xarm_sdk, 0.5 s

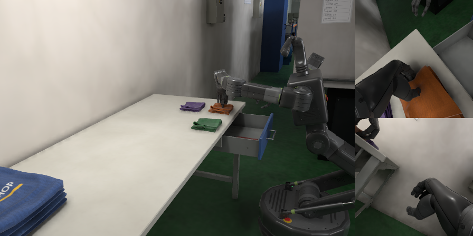R 367 -469 739, 71 2 -71, 71 0 71, 34, tips 15 22 124, 21 72 126, 4 72 125, -12 71 122, -27 74 109. L 553 -107 819, -1 26 -96, -3 96 26, 27, tips 15 -25 124, 21 -65 125, 4 -67 125, -12 -65 122, -28 -66 109. Base. Camera 67 1734 1405, 39 -86 -33, -92 -40 -3
right.set_servo_cartesian([366.9, -469.4, 739.0, 135.0, -0.8, 90.6])
right.set_gripper_position(303)
right.move_thumb(14.9, 22.4, 124.4)
right.move_index(20.6, 71.6, 125.6)
right.move_middle(4.4, 71.7, 125.5)
right.move_ring(-12.4, 71.3, 121.6)
right.move_little(-27.3, 73.5, 109.2)
left.set_servo_cartesian([553.0, -107.0, 819.4, 164.7, -0.2, -178.3])
left.set_gripper_position(236)
left.move_thumb(15.0, -24.5, 124.4)
left.move_index(20.9, -65.3, 125.5)
left.move_middle(3.9, -67.0, 125.0)
left.move_ring(-12.5, -64.9, 121.8)
left.move_little(-28.0, -65.8, 109.2)
base.move(0.0, 0.0, 0.0)

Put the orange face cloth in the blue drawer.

right.set_servo_cartesian([366.9, -469.6, 738.8, 134.9, -0.8, 90.6])
right.set_gripper_position(307)
right.move_thumb(14.8, 22.5, 124.4)
right.move_index(20.6, 71.5, 125.7)
right.move_middle(4.4, 71.7, 125.1)
right.move_ring(-12.1, 70.7, 121.1)
right.move_little(-27.4, 73.7, 109.2)
left.set_servo_cartesian([552.8, -99.3, 818.4, 162.2, -0.2, -178.4])
left.set_gripper_position(23)
left.move_thumb(14.7, -33.3, 124.6)
left.move_index(21.0, -55.3, 125.0)
left.move_middle(3.9, -58.4, 125.1)
left.move_ring(-12.5, -53.5, 122.0)
left.move_little(-27.3, -56.1, 109.2)
